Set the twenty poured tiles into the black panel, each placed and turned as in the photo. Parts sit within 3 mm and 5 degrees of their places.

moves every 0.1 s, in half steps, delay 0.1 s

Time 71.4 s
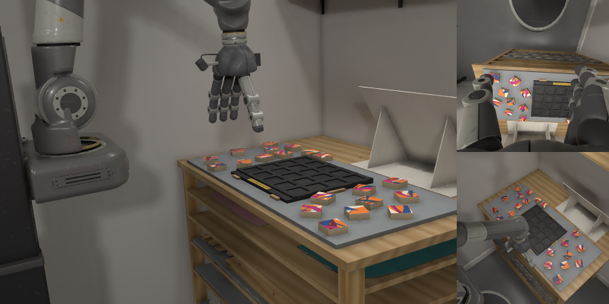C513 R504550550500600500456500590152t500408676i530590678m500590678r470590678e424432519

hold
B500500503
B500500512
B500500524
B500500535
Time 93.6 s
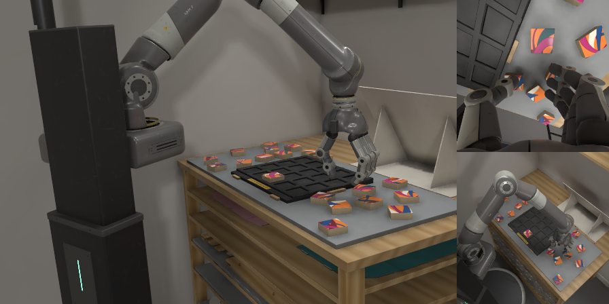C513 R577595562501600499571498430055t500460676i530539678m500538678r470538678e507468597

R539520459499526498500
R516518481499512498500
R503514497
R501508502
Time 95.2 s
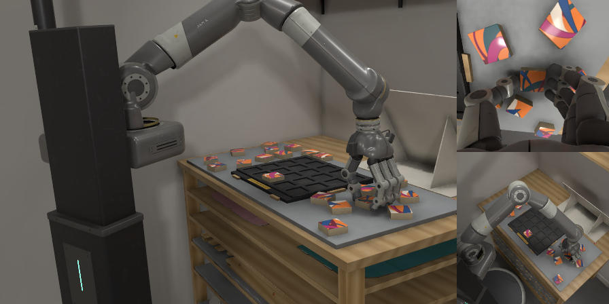C513 R585607555502600498558497418055t500460676i530539678m500538678r470538678e516478595

Rt500505500m500495500r500495500
Ri500496500m500495500
Rt500505500i500496500m500496500r500496500
Rt500501500i500500501m500499500r500501500
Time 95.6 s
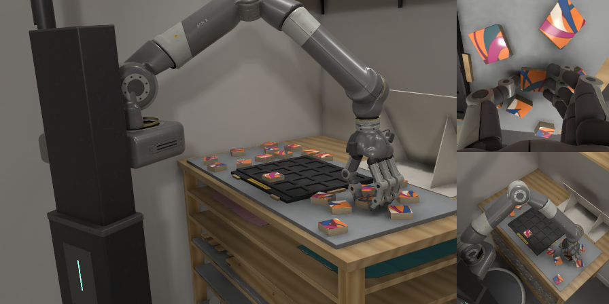C513 R585607555502600498558497418047t500464676i530534678m500534678r470533678e515477595

Rt500504499i500499500m500498499r500499500
Rt500505499m500497499
hold
Rt500505499i500498500m500495500r500497500
Rt500505499i500497500
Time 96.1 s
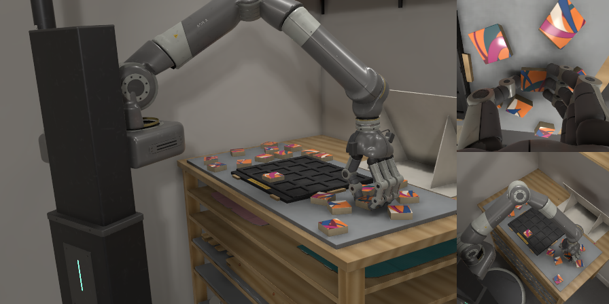C513 R585607555502600498558497418047t500465676i530534678m500535678r470534678e515477595

Rm500495499
Rt500506499m500495499r500497499
R500490500
R498478501
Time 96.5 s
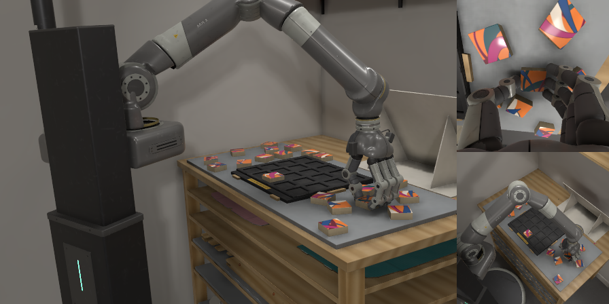C513 R585607554502600498558497419046t500465676i530533678m500534678r470533678e515477595

R492466508500496500500
R481462522501488502500
R458460551498472501500
R433466576498460501500
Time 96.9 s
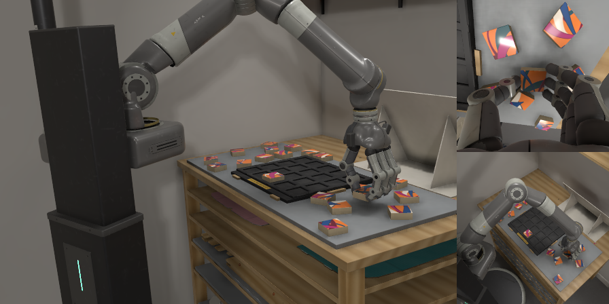C513 R582599558502600498564497423046t500465676i530533678m500534678r470533678e508469597

R422474589500452500500
R422484589501452502500
R424494586501452502500
R424500588501452502500
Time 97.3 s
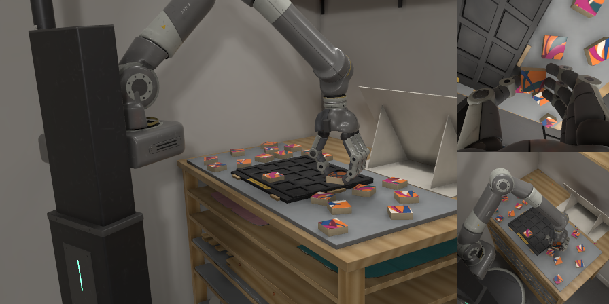C513 R565594577503600499587496451046t500465676i530533678m500534678r470533678e493456601

R422500589499452502500
R422500587499452502500
R422500587501452502500
R424500586500452500500
